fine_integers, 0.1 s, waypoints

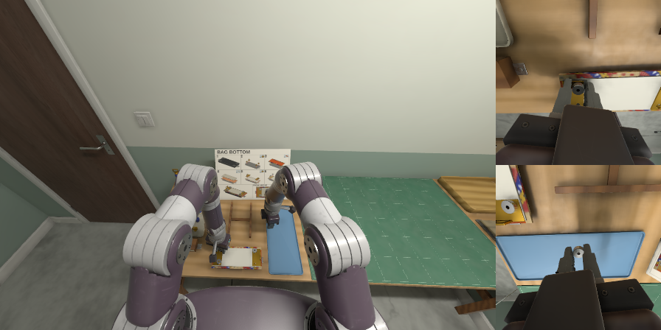R 465 -89 81, 0 -1 -100, 99 16 0, 19. L 353 138 44, -1 1 -100, -23 -97 -1, 25. Base. Camera 25 3 890, 72 2 -69, 3 -100 0
46494,-8870,8100,20322,23922,-102,1870,35346,13811,4402,-31133,3562,104,2478,0,0,0

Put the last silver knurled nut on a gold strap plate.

42327,-7088,8238,16399,26870,-92,0,35368,13812,4331,-31182,3653,-45,2478,70,-17,11
